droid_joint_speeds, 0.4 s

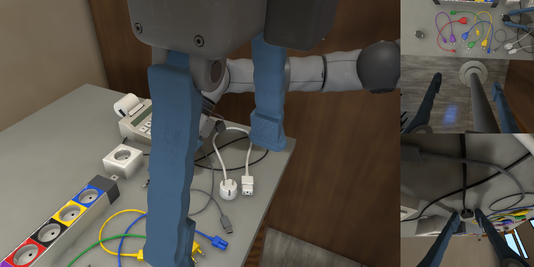R joints 54 15 -57 57 -112 71 -81, 659 14 803, 10 70 -71, -99 14 0, 38. L joints 103 53 -77 129 -115 128 -143, 364 202 1111, 0 0 -100, 5 -100 0, 124. Camera 282 331 1273, 51 -62 -60, -79 -62 -3

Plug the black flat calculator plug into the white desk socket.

[0.00, 0.00, 0.00, -0.01, 0.01, 0.00, -0.01, 0.84, 0.00, 0.00, 0.00, 0.00, 0.00, 0.00, 0.00, 0.00]
